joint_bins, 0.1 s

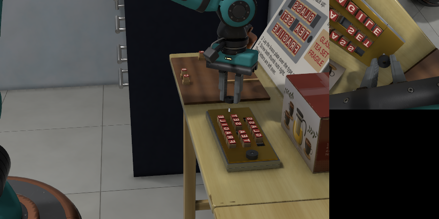R joints -9 6 108 0 66 -57, 680 102 65, 0 0 -100, -91 41 0, 24. Camera 613 -1014 606, -7 88 -46, 100 7 -2

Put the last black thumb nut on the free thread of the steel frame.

128 128 129 128 127 128 29
